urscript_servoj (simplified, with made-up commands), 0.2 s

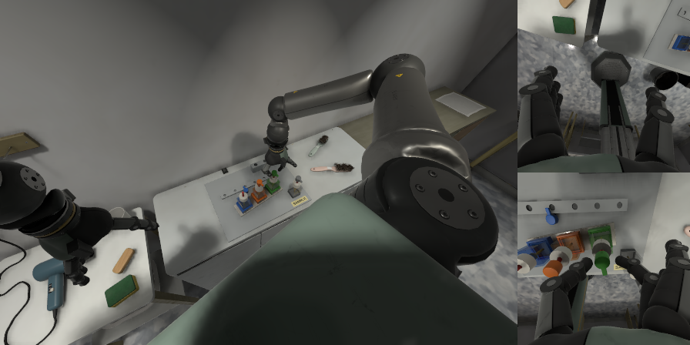R joints 96 66 -122 107 -65 -7 -133, 445 -409 161, 1 -4 -100, -15 -99 4, 34, tips 0 -26 144, 23 90 138, 0 25 146, -23 93 137. L joints 122 33 -107 131 -73 21 -83, 392 123 381, 0 0 -100, 0 -100 0, 126, tips 0 76 145, 23 -74 147, 0 -74 147, -23 -74 147. Torso joints 883. Base. Head -39 53. Camera 113 -48 801, 46 -38 -80, -63 -78 0
right: servoj([1.6707, 1.1575, -2.1219, 1.8602, -1.1360, -0.1288, -2.3213])
right: rq_move(187)
right: set_thumb([0.000, -0.026, 0.144])
right: set_index([0.023, 0.090, 0.138])
right: set_middle([0.000, 0.025, 0.146])
right: set_ring([-0.023, 0.093, 0.137])
left: servoj([2.1306, 0.5813, -1.8702, 2.2888, -1.2777, 0.3602, -1.4496])
left: rq_move(0)
left: set_thumb([0.000, 0.076, 0.145])
left: set_index([0.023, -0.074, 0.147])
left: set_middle([0.000, -0.074, 0.147])
left: set_ring([-0.023, -0.074, 0.147])
set_torso([0.883])
set_base([0.000, 0.000, 0.0000])
set_head([-0.6796, 0.9264])

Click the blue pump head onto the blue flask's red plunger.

right: servoj([1.7019, 1.1611, -2.1029, 1.8814, -1.1810, -0.1127, -2.3019])
right: rq_move(185)
right: set_thumb([0.000, -0.027, 0.144])
right: set_index([0.023, 0.101, 0.131])
right: set_middle([0.000, 0.026, 0.146])
right: set_ring([-0.023, 0.101, 0.130])
left: servoj([2.1296, 0.5818, -1.8708, 2.2893, -1.2773, 0.3588, -1.4499])
set_base([0.000, 0.000, -0.0002])
